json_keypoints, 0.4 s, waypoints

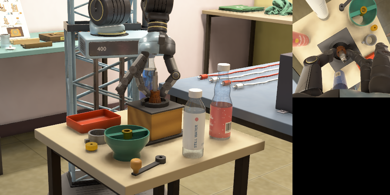R 696 1 950, 33 -12 -93, -22 -97 5, 22, tips 0 -24 175, 30 108 170, 0 21 177, -30 101 174. Camera 2004 -419 1318, -92 28 -27, 28 96 1
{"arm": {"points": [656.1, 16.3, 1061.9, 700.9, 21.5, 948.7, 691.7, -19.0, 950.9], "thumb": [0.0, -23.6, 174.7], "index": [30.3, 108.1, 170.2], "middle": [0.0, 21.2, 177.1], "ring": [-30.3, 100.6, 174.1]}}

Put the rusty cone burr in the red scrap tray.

{"arm": {"points": [655.7, 16.3, 1114.9, 699.1, 14.7, 1002.3, 693.1, -11.6, 1003.6], "thumb": [0.0, 7.3, 159.3], "index": [30.3, 108.4, 170.3], "middle": [0.0, -25.9, 149.3], "ring": [-30.3, 98.7, 175.1]}}
